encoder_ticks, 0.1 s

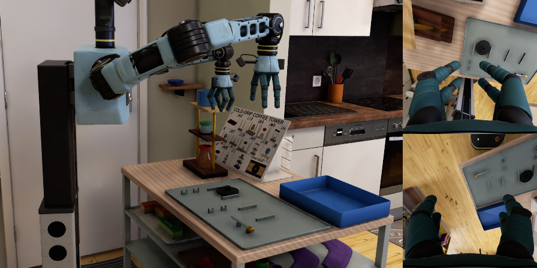R joints 122 40 -109 80 113 -97 -53, 525 -232 1282, 0 0 -100, 0 100 0, 112, tips 19 -66 131, 19 66 131, -19 66 131, -19 -66 131. L joints 82 54 -72 95 -94 103 -21, 502 278 1168, -1 1 -100, 50 -87 -1, 32, tips 19 24 130, 19 -24 131, -19 -24 131, -19 24 131. Torso joints 854. Base. Camera 98 -1595 1509, 17 96 -23, 99 -17 3
3439,2508,810,2963,3335,944,1449,112,19,-66,131,19,66,131,-19,66,131,-19,-66,131,2984,2666,1233,3127,980,3219,1810,32,19,24,130,19,-24,131,-19,-24,131,-19,24,131,854,0,0,2048

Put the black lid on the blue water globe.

3439,2508,810,2963,3335,944,1449,112,19,-66,131,19,66,131,-19,66,131,-19,-66,131,2910,2647,1196,3142,927,3123,1749,34,19,24,130,19,-24,131,-19,-24,131,-19,25,132,854,0,0,2048
